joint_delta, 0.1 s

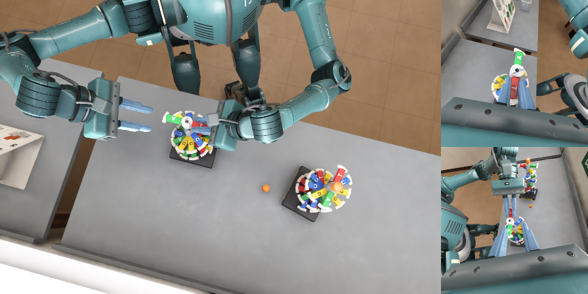R joints 126 73 -85 101 -41 88 -31, 383 -253 435, 18 70 -69, 97 -26 -2, 30. L joints 82 2 -55 79 -72 87 -41, 393 -144 318, -36 -65 -67, -87 49 0, 15. Torso joints 339. Base. Camera 618 -155 1110, -19 6 -98, 26 97 1

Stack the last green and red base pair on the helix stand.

L496503499504499498499485 B500500500
